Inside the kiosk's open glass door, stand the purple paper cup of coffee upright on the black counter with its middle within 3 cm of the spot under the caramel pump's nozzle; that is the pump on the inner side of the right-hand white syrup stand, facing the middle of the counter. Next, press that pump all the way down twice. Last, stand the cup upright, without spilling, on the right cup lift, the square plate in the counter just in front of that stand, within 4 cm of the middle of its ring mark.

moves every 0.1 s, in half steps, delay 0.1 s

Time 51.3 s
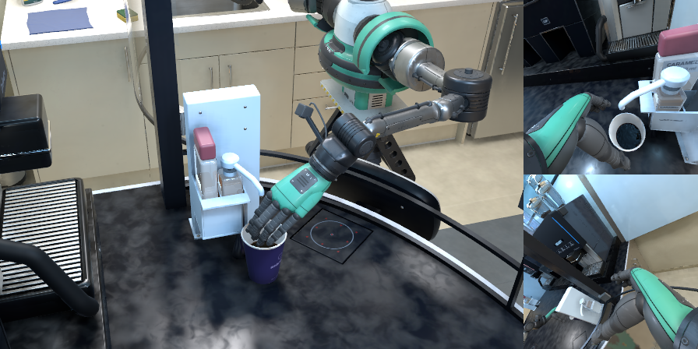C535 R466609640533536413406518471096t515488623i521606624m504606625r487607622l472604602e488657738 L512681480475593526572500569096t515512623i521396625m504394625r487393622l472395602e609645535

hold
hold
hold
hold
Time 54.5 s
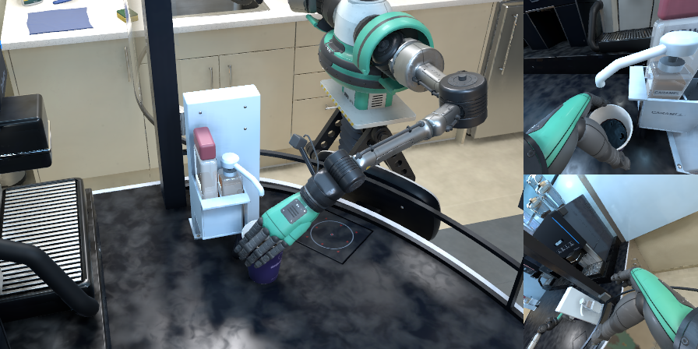C535 R466609640533536413406518471096t515488623i521606624m504606625r487607622l472604602e488657738 L507699485467588534571500570096t515512623i521396625m504394625r487393622l472395602e608648535

Li500497499
hold
Li500497499
Li500499500
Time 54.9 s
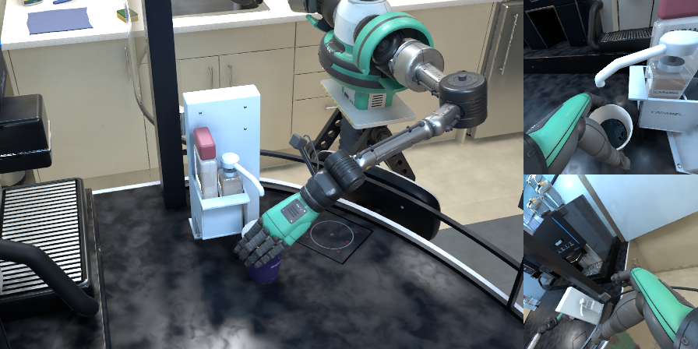C535 R466609640533536413406518471096t515488623i521606624m504606625r487607622l472604602e488657738 L507699486467588534571500570096t515512623i521393624m504394625r487393622l472395602e608648535

Li500501500
hold
hold
hold
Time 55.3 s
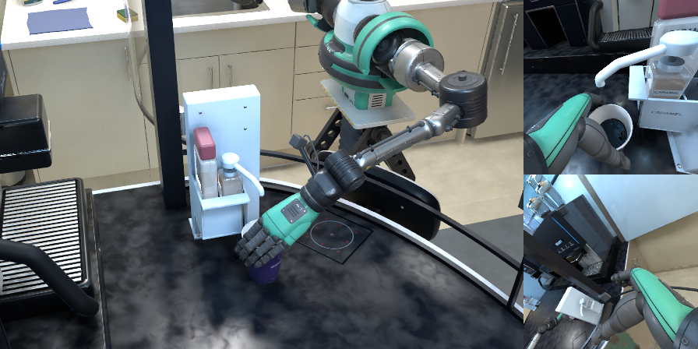C535 R466609640533536413406518471096t515488623i521606624m504606625r487607622l472604602e488657738 L507699486467588534571500570096t515512623i521394624m504394625r487393622l472395602e608648535

hold
hold
hold
hold
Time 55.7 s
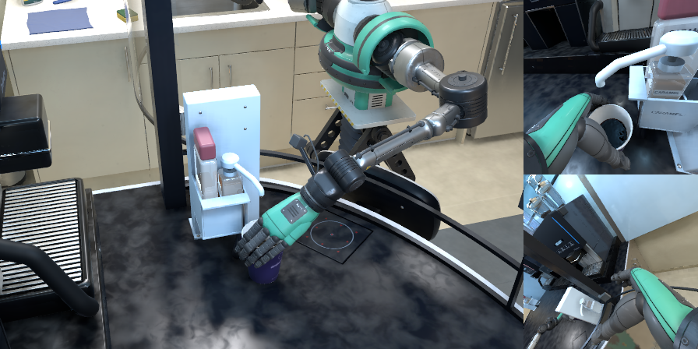C535 R466609640533536413406518471096t515488623i521606624m504606625r487607622l472604602e488657738 L507699486467588534571500570096t515512623i521394624m504394625r487393622l472395602e608648535

hold
hold
hold
hold
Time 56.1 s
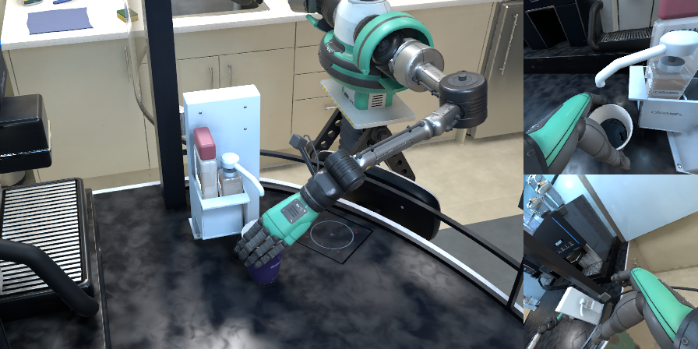C535 R466609640533536413406518471096t515488623i521606624m504606625r487607622l472604602e488657738 L507699486467588534571500570096t515512623i521394624m504394625r487393622l472395602e608648535

hold
hold
hold
hold
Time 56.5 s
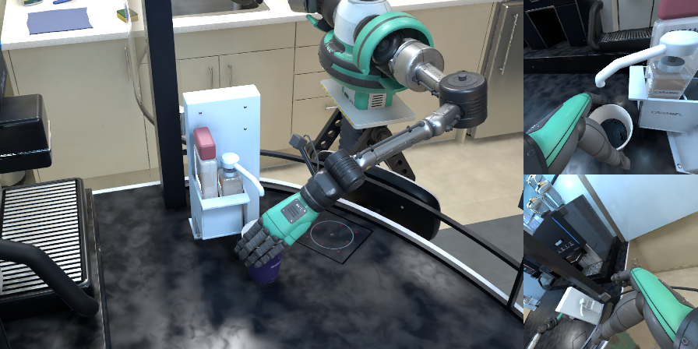C535 R466609640533536413406518471096t515488623i521606624m504606625r487607622l472604602e488657738 L507699486467588534571500570096t515512623i521394624m504394625r487393622l472395602e608648535

hold
hold
Lt500492501i500508501m500503500r500503500l500502501
Lt500486501i500513501m500509500r500509500l500506503
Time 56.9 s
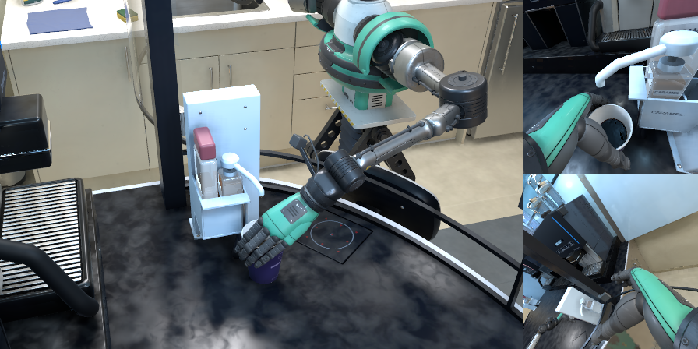C535 R466609640533536413406518471096t515488623i521606624m504606625r487607622l472604602e488657738 L507699486467588534571500570096t515510623i521397624m504395625r487394622l472396602e608648535

Lt500484501i500515501m500513500r500511499l500508504
Lt499486500i500514500m500513500r500510499
Lt499500500i500499500m500513500r500511500l501506503
Lt500495501i500503501m500500501l501508503
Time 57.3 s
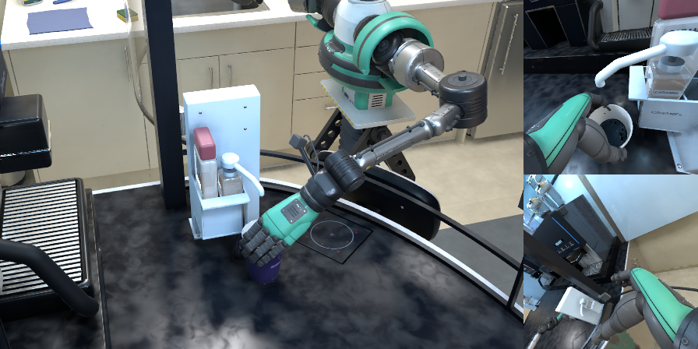C535 R466609640533536413406518471096t515488623i521606624m504606625r487607622l472604602e488657738 L507699486467588534571500570075t515498624i521408625m504407625r487408621l472404607e608648535

Lt500490501i500505501
Lt501484501i499508501m501500500
Lm500503499
L500500500t500487500
